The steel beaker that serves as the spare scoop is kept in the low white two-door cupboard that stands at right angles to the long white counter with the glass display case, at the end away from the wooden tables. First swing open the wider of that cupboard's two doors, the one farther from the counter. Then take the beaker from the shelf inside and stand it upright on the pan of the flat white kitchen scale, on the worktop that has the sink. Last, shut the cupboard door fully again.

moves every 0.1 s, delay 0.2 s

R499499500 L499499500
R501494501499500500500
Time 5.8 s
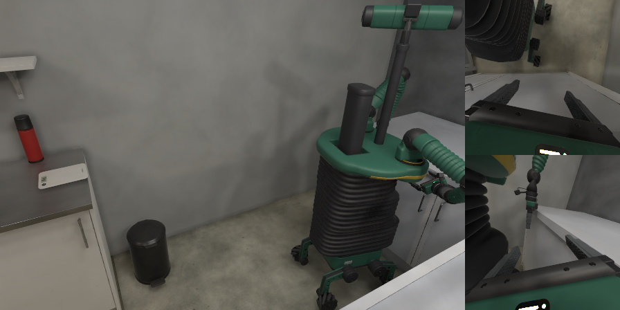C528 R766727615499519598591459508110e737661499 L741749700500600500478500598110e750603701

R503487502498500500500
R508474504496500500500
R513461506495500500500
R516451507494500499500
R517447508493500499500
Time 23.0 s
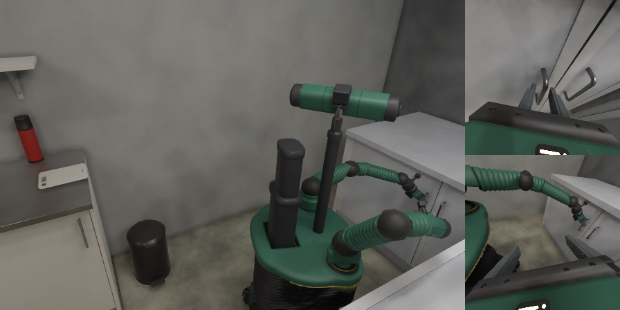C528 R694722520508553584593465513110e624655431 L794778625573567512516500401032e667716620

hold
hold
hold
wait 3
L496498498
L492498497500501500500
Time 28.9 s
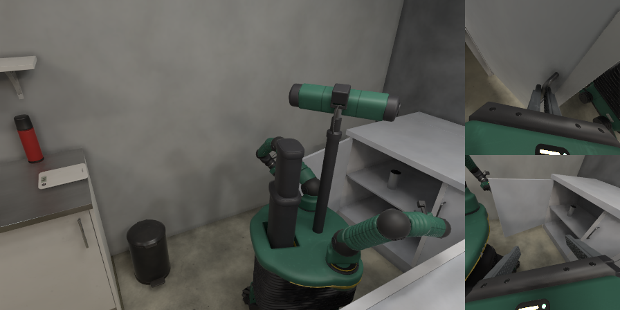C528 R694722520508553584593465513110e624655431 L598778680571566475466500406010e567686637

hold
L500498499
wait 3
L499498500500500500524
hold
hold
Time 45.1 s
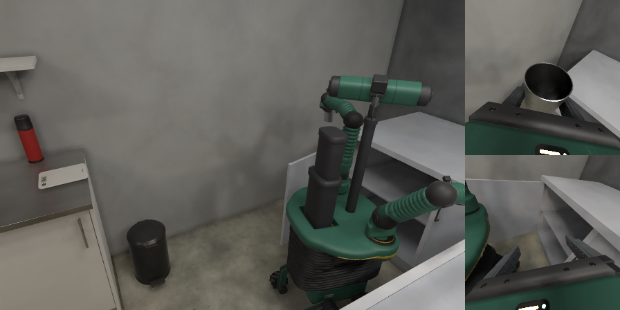C528 R743722569498553585590465524110e684655473 L664672738537555575589500455069e651640611

B453516551
B448517556
B444519560
B441520564
B438520567
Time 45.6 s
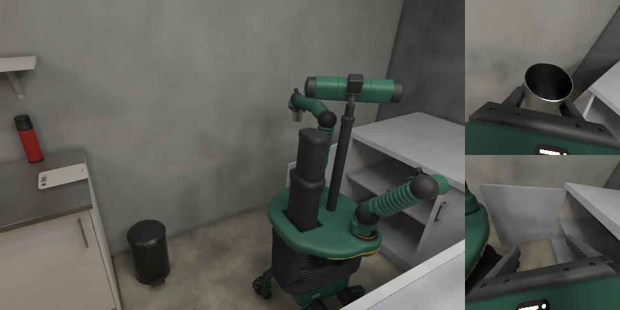C528 R719722586484553583586465538110e674655483 L614672741525555580595500470069e617640613

B435521570
B433522572
B431522574
B430522575
B430522575
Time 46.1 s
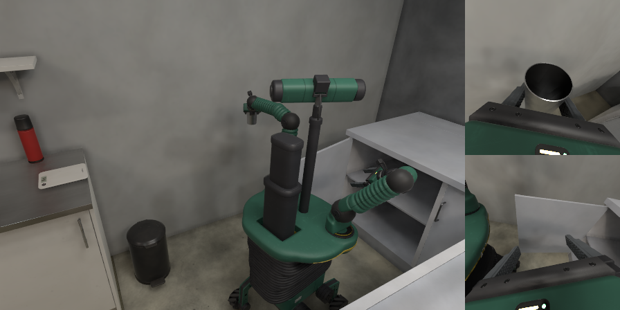C528 R669722606462553576571465561110e657655494 L526673726502555584600500497069e569640605

B431522574
B432522573
B433521572
B434521571
B437521568
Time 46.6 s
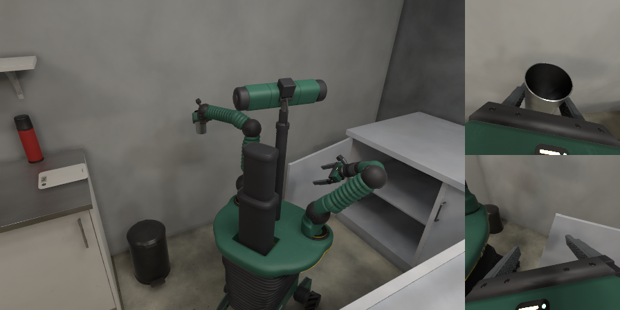C528 R621722612444553563554465577110e636655500 L452673691481555582597500523069e520640582

B440520564
B443518561
B447517557
L502497498 B452516552
B457515547
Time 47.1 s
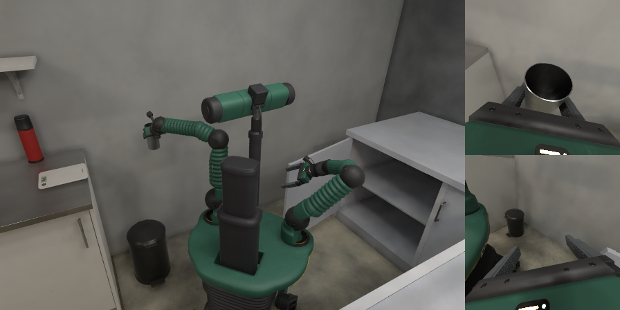C528 R572722605430553547532465588110e616655501 L388673638461555574588500547069e483640551

B462514542
B467512536
B472510530
B478508524
B484506518
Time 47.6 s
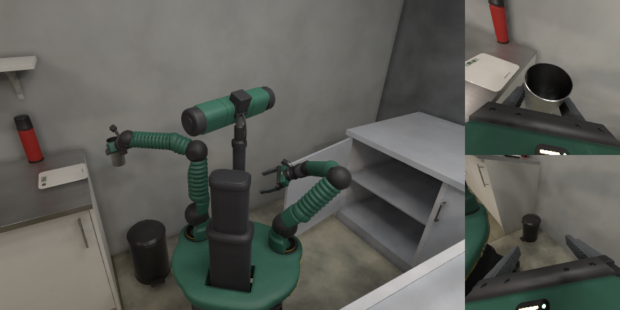C528 R538722591422553533515465592110e603655498 L351673588447555565578500563069e463640525

B490503511
hold
hold
hold
hold
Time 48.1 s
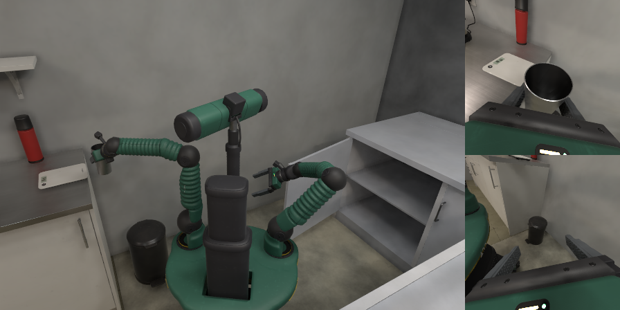C528 R529722586420553528509465593110e599655497 L342673572444555562574500567069e458640515

hold
L495499500
L489499502500499500500
L479500505
L469501507500498500500
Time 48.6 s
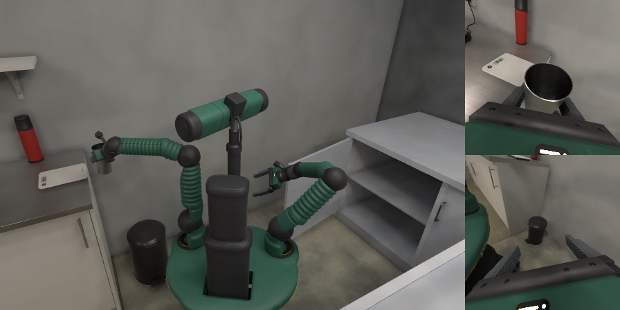C528 R529722586420553528509465593110e599655497 L342672572443555562574500568069e457640515

L460502509
L455502510501497501500
L453502511501497501500
L453502512501497501500
L452502511501497501500
